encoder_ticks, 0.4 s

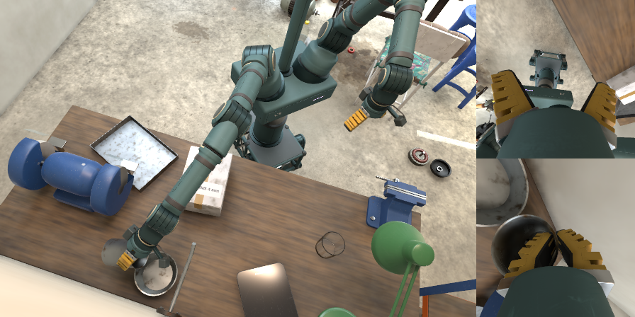R joints 34 57 -47 45 5 28 -75, 495 -855 153, 13 -71 -69, 42 -59 68, 1. L joints -37 25 -3 97 -16 70 42, 464 -30 330, 0 0 -100, 0 -100 0, 87. Torso joints 160. Camera 748 -719 1124, -38 29 -88, 47 88 9
2436,2700,1508,2562,2106,2363,1195,1,1621,2337,2011,3156,1865,2840,2522,87,160

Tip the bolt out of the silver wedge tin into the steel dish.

2451,2801,1435,2459,2069,2381,1262,0,1622,2336,2011,3157,1865,2840,2521,87,160
